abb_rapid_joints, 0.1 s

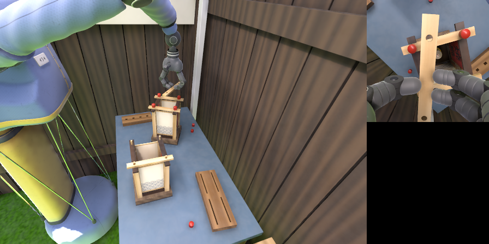R joints 115 19 -114 104 -69 19 33, 735 -5 1157, 1 1 -100, -77 64 0, 14, tips 0 -21 159, 15 16 161, -15 16 160. Torso joints 821. Base. Camera 575 -945 1626, 19 78 -60, 98 -21 5
MoveAbsJ [115.1,19.2,-114.0,104.3,-69.1,18.5,33.5], vmax, fine, tool0;
g_MoveTo 14.2;
Set_thumb [0.0,-20.8,159.3];
Set_index [15.2,15.9,160.6];
Set_middle [-15.2,15.9,160.4];
Set_torso [820.7];
Set_base [0.0,0.0,0.0];

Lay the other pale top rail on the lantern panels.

MoveAbsJ [115.4,24.4,-113.6,110.0,-70.5,17.1,40.5], vmax, fine, tool0;
g_MoveTo 0.0;
Set_thumb [0.0,-14.4,155.4];
Set_index [15.2,10.0,158.3];
Set_middle [-15.2,11.0,158.2];
